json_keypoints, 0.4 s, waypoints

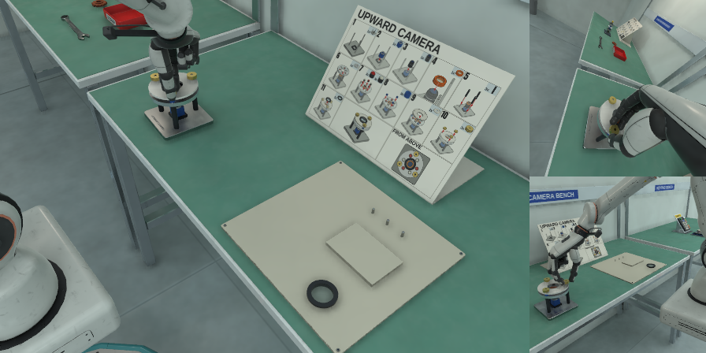R 557 306 124, -1 1 -100, 51 86 0, 17, tips 21 48 176, 34 86 178, 9 86 178, -15 60 82, -31 59 74. Camera 101 -565 720, 48 56 -68, 76 -65 0
{"arm": {"points": [557.6, 305.4, 244.4, 547.0, 290.3, 124.3, 566.1, 322.1, 124.4], "thumb": [20.8, 47.6, 176.3], "index": [33.7, 86.1, 178.1], "middle": [9.1, 85.8, 177.9], "ring": [-14.6, 59.6, 81.5], "little": [-30.8, 58.5, 74.4]}}

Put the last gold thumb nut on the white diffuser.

{"arm": {"points": [555.6, 306.2, 245.9, 547.4, 298.6, 125.9, 564.6, 313.1, 125.9], "thumb": [22.2, 52.5, 175.0], "index": [33.7, 83.1, 177.6], "middle": [8.9, 82.7, 176.8], "ring": [-14.8, 60.0, 81.1], "little": [-30.2, 58.5, 74.5]}}
